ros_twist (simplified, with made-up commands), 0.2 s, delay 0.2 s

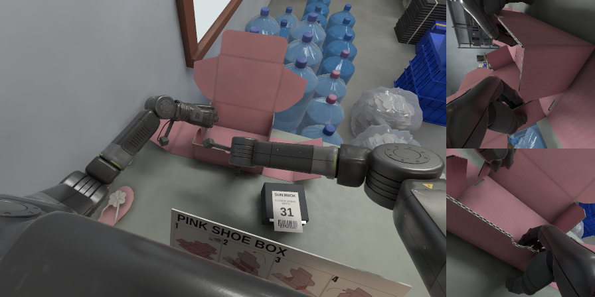R 422 72 22, -12 1 -99, 99 -1 -12, 64, tips 15 7 124, 21 87 125, 5 86 125, -12 87 122, -28 89 109. L 547 231 68, 69 5 -73, -2 100 5, 0, tips 12 -37 124, 20 -51 125, 4 -50 125, -13 -48 122, -27 -49 110. Base. Head 17 56. Camera 57 22 668, 53 16 -83, 29 -96 0

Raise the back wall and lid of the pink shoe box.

right_twist: {linear: {x: 0.000, y: 0.000, z: 0.000}, angular: {x: 0.00, y: 0.00, z: 0.00}}
right_gripper: {position: 0.071}
right_thumb: {thumb_x: 0.000, thumb_y: 0.000, thumb_z: 0.000}
right_index: {index_x: 0.000, index_y: 0.000, index_z: 0.000}
right_middle: {middle_x: 0.000, middle_y: 0.000, middle_z: 0.000}
right_ring: {ring_x: 0.000, ring_y: 0.000, ring_z: 0.000}
right_little: {little_x: 0.000, little_y: 0.000, little_z: 0.000}
left_twist: {linear: {x: -0.010, y: -0.002, z: -0.068}, angular: {x: -0.02, y: -0.02, z: 0.02}}
left_gripper: {position: 0.000}
left_thumb: {thumb_x: 0.005, thumb_y: 0.002, thumb_z: 0.003}
left_index: {index_x: 0.000, index_y: 0.000, index_z: 0.000}
left_middle: {middle_x: 0.000, middle_y: 0.000, middle_z: 0.000}
left_ring: {ring_x: 0.000, ring_y: 0.000, ring_z: 0.000}
left_little: {little_x: 0.000, little_y: 0.000, little_z: 0.000}
cmd_vel: {linear: {x: 0.000, y: 0.000}, angular: {z: 0.00}}
head: {pan: 0.00, tilt: 0.00}
